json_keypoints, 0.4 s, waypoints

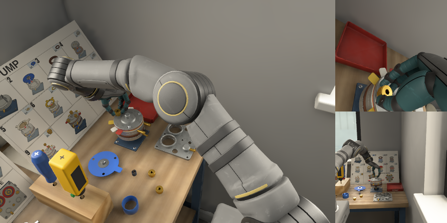R 535 -234 107, 0 0 -100, -50 -87 0, 12, tips 13 25 104, 21 49 106, 5 50 105. Base. Camera 143 204 638, 33 -64 -69, -90 -43 -3
{"arm": {"points": [535.1, -234.4, 226.6, 542.4, -220.4, 106.6, 526.7, -248.0, 106.7], "thumb": [12.9, 25.3, 104.2], "index": [20.5, 48.9, 105.9], "middle": [5.2, 50.3, 105.1]}, "base": [0.0, 0.0, 0.000]}

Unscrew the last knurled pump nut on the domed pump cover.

{"arm": {"points": [535.5, -235.4, 227.1, 535.4, -224.3, 107.2, 534.9, -244.3, 107.0], "thumb": [13.8, 35.6, 101.2], "index": [18.7, 42.4, 103.2], "middle": [4.6, 44.7, 102.9]}}
